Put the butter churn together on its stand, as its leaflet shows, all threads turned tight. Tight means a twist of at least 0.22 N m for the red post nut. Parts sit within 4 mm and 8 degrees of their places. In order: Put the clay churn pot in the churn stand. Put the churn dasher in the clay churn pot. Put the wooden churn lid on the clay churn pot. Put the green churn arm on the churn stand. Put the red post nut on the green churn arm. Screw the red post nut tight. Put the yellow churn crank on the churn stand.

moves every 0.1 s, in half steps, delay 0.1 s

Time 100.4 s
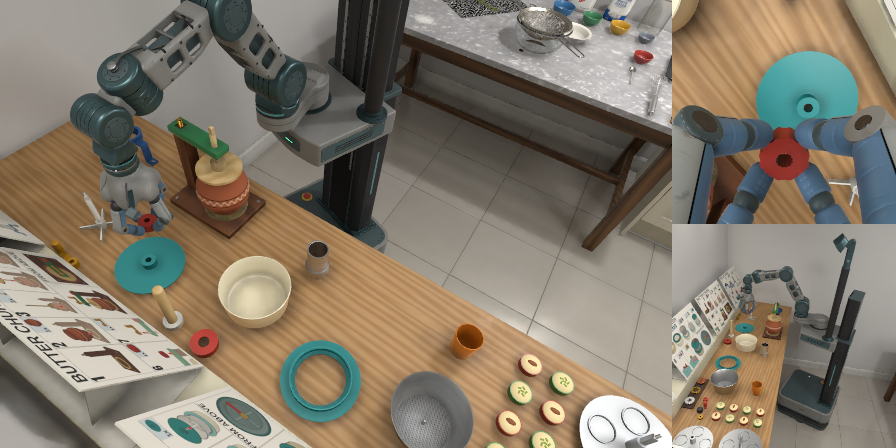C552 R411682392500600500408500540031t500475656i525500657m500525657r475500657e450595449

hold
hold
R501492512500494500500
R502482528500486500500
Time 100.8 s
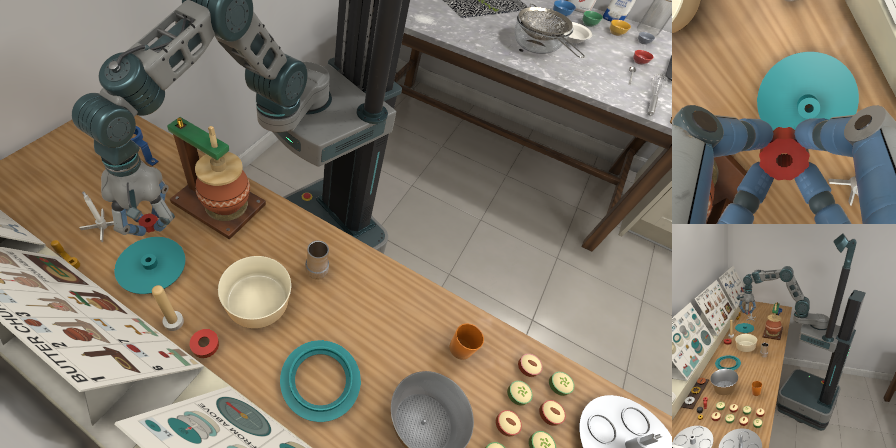C552 R411682393500600500408500539031t500475656i525500657m500525657r475500657e450595450

R504468551500470500500
R507458568500456500500
R507452577500442500500
R508450580501432498500
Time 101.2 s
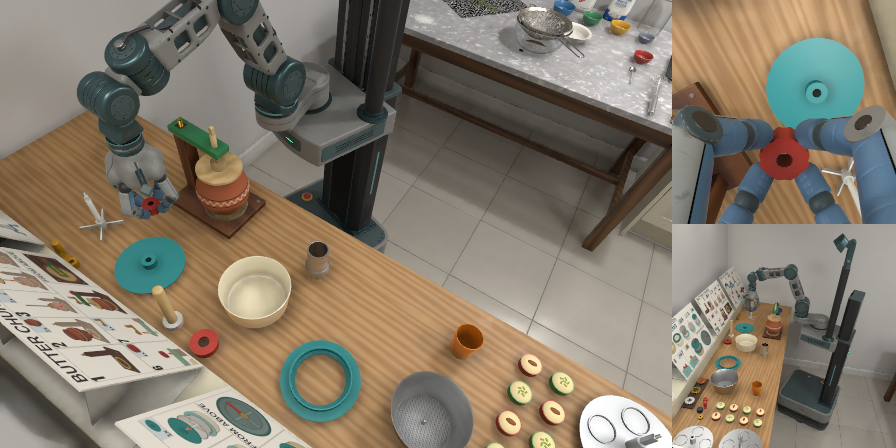C552 R412675404499600499401500515031t500475656i525500657m500525657r475500657e454588462

R506452579503428499500
R506454574503428499500
R505456571503428499500
R506458570503428499500
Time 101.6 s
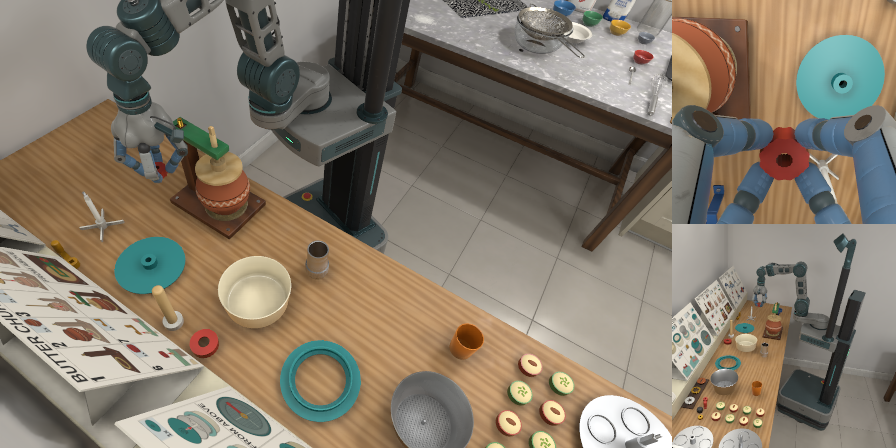C552 R413665420499600499407499464031t500475656i525500657m500525657r475500657e459584477

R506458570501428498500
R507458572501428498500
R505460576503428499500
R506464579503428499500
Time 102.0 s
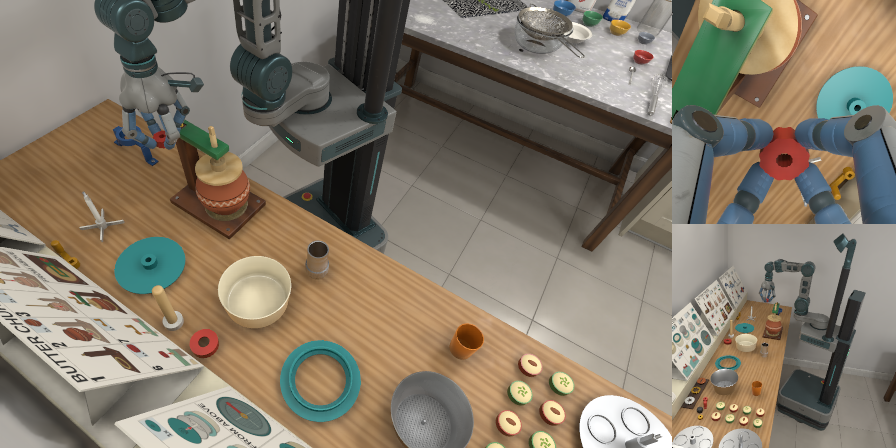C552 R414657433500600499433499426031t500475656i525500657m500525657r475500657e462583487

R508472580503434499500
R507484577503444499500
R506510561503460499500t500508497i480499489m500481490r521499489
R502532541501476498500
